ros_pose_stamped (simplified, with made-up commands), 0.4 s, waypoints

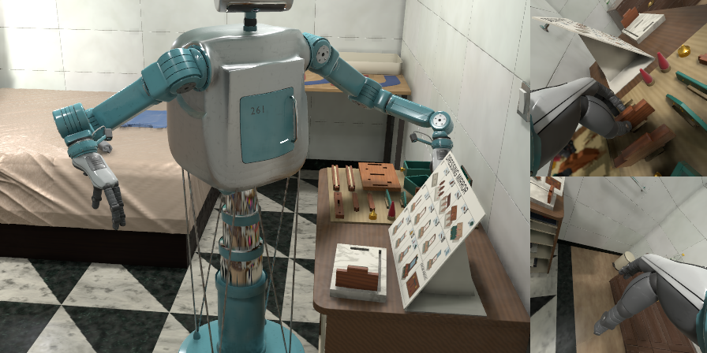R 189 -541 239, -1 1 -100, 100 -1 -1, 96, tips 15 -12 123, 21 106 124, 4 106 125. L 386 480 76, 0 0 -100, -70 71 0, 21, tips 16 -28 124, 22 -64 125, 4 -64 125. Base. Camera 1348 -1089 832, -70 61 -38, 66 75 1
right_pose: {position: {x: 0.1890, y: -0.5405, z: 0.2394}, orientation: {x: -0.710, y: -0.704, z: 0.000, w: 0.004}}
right_gripper: {position: 0.0960}
right_thumb: {thumb_x: 0.0150, thumb_y: -0.0120, thumb_z: 0.1231}
right_index: {index_x: 0.0212, index_y: 0.1057, index_z: 0.1242}
right_middle: {middle_x: 0.0040, middle_y: 0.1063, middle_z: 0.1253}
left_pose: {position: {x: 0.3856, y: 0.4798, z: 0.0756}, orientation: {x: -0.381, y: 0.925, z: -0.002, w: 0.000}}
left_gripper: {position: 0.0211}
left_thumb: {thumb_x: 0.0156, thumb_y: -0.0280, thumb_z: 0.1240}
left_index: {index_x: 0.0215, index_y: -0.0638, index_z: 0.1251}
left_middle: {middle_x: 0.0041, middle_y: -0.0644, middle_z: 0.1250}
base: {forward: 0.0000, left: 0.0000, turn_left: 0.000}

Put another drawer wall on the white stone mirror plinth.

right_pose: {position: {x: 0.1891, y: -0.5406, z: 0.2393}, orientation: {x: -0.710, y: -0.704, z: 0.000, w: 0.004}}
right_index: {index_x: 0.0212, index_y: 0.1056, index_z: 0.1243}
left_pose: {position: {x: 0.3856, y: 0.4797, z: 0.0726}, orientation: {x: -0.381, y: 0.924, z: -0.002, w: 0.000}}
left_gripper: {position: 0.0109}
left_thumb: {thumb_x: 0.0152, thumb_y: -0.0325, thumb_z: 0.1240}
left_index: {index_x: 0.0215, index_y: -0.0574, index_z: 0.1252}
left_middle: {middle_x: 0.0041, middle_y: -0.0575, middle_z: 0.1250}
